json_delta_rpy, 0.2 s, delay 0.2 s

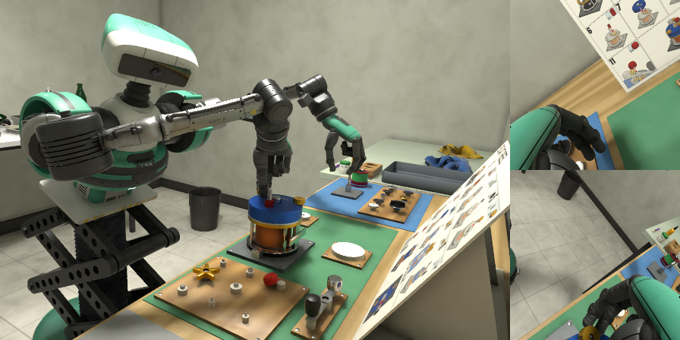R 547 -11 116, 0 0 -100, -42 91 -1, 16, tips 14 31 124, 24 62 125, 6 62 125, -10 40 66, -21 39 59. L 637 235 132, 0 0 -100, -100 -9 0, 29, tips 15 -24 124, 24 -69 125, 6 -69 125, -10 -40 66, -22 -40 59. Base. Camera 923 -683 356, -49 83 -25, 85 52 5

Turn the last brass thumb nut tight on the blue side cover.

{"right": {"position": {"x": -0.2, "y": 1.1, "z": -0.3}, "rotation": {"roll": 0.1, "pitch": -0.1, "yaw": -22.2}, "grip": 0.00, "thumb": {"thumb_x": 0.9, "thumb_y": 1.5, "thumb_z": 0.3}, "index": {"index_x": 0.4, "index_y": -1.6, "index_z": -0.1}, "middle": {"middle_x": 0.5, "middle_y": -2.4, "middle_z": -0.1}, "ring": {"ring_x": 0.0, "ring_y": 0.0, "ring_z": -2.5}, "little": {"little_x": -0.4, "little_y": 0.0, "little_z": -1.4}}, "left": {"grip": 0.31}}
